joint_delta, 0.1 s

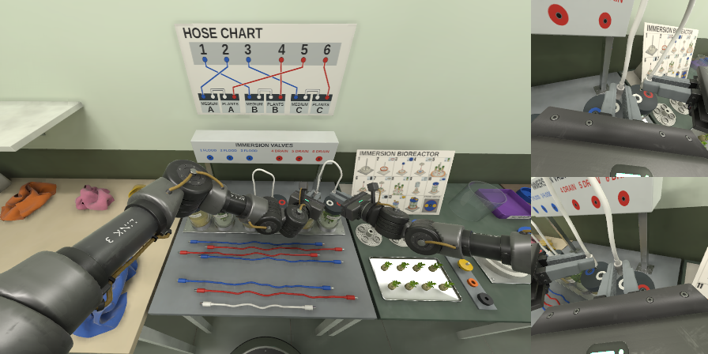R joints 58 57 -102 103 20 -15 69, 609 -262 215, 80 50 -34, 53 -85 -1, 12. L joints 75 -8 -126 77 12 -52 104, 609 -188 216, 78 -53 -34, -56 -83 0, 12. Torso joints 882. Base. Head 0 45. Camera 132 -1 781, 71 0 -70, 0 -100 0

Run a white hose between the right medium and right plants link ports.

R493494498491507502497488 L486499501487512507485488 T501 B500500500
